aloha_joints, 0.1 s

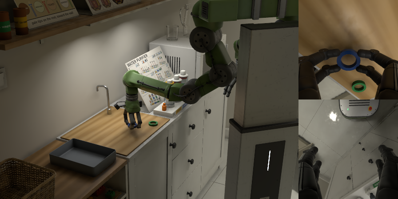R joints -13 -42 73 87 105 165 28, 366 -130 936, 0 0 -100, 0 100 0, 126, tips 18 -74 147, 18 74 147, -18 74 147, -18 -74 147. L joints 48 -30 70 59 138 122 -86, 321 466 834, 1 0 -100, 100 8 1, 31, tips 19 24 130, 18 -23 131, -18 -23 130, -18 24 131. Torso joints 739. Base. Camera -1525 891 1749, 89 -25 -38, -27 -96 -1
[0.843, -0.527, 1.224, 1.029, 2.410, 2.131, -1.498, 0.25, 0.019, 0.024, 0.130, 0.018, -0.023, 0.131, -0.018, -0.023, 0.130, -0.018, 0.024, 0.131, -0.231, -0.726, 1.280, 1.510, 1.830, 2.878, 0.491, 1.00, 0.018, -0.074, 0.147, 0.018, 0.074, 0.147, -0.018, 0.074, 0.147, -0.018, -0.074, 0.147, 0.739, 0.000, 0.000, 0.000]

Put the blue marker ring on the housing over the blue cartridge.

[0.803, -0.518, 1.238, 1.026, 2.391, 2.162, -1.476, 0.13, 0.018, 0.018, 0.127, 0.018, -0.010, 0.124, -0.018, -0.011, 0.124, -0.018, 0.010, 0.124, -0.231, -0.726, 1.279, 1.510, 1.831, 2.877, 0.491, 1.00, 0.018, -0.074, 0.147, 0.018, 0.074, 0.147, -0.018, 0.074, 0.147, -0.018, -0.074, 0.147, 0.739, 0.000, 0.000, 0.000]
